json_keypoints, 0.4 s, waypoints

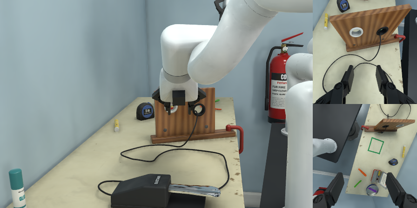R 302 -270 374, 7 23 -97, 88 44 17, 89. L 397 157 148, 19 -64 -75, -96 -28 0, 50. Camera 121 1081 373, 34 -91 -22, -94 -34 -4
{"right": {"points": [293.1, -298.0, 490.6, 253.5, -294.0, 364.9, 349.6, -246.0, 383.5]}, "left": {"points": [374.8, 233.3, 237.4, 363.6, 146.7, 147.8, 431.2, 166.6, 147.8]}}

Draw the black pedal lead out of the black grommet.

{"right": {"points": [293.0, -298.0, 490.6, 253.5, -294.0, 364.9, 349.6, -245.9, 383.5]}, "left": {"points": [329.6, 149.1, 226.3, 325.5, 58.7, 140.0, 391.6, 83.0, 140.1]}}
